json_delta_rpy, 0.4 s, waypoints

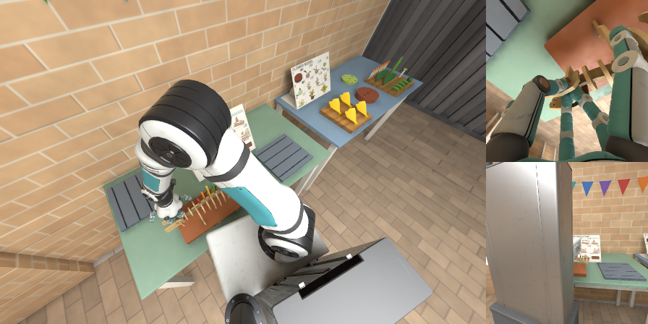R 353 331 140, 0 8 -100, -98 -20 -2, 8, tips 0 -12 146, 89 -29 145, 8 9 147, -7 8 147, -89 -29 145. Base. Camera 6 159 913, 51 -23 -83, -41 -91 0

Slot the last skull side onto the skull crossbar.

{"arm": {"position": {"x": 0.0, "y": 0.0, "z": -0.1}, "grip": 0.19, "thumb": {"thumb_x": 0.0, "thumb_y": -11.2, "thumb_z": -0.3}, "index": {"index_x": 20.2, "index_y": -6.3, "index_z": -12.9}, "middle": {"middle_x": 6.6, "middle_y": 9.0, "middle_z": -0.5}, "ring": {"ring_x": -6.6, "ring_y": 9.6, "ring_z": -0.5}, "little": {"little_x": -16.9, "little_y": -5.3, "little_z": -9.7}}}
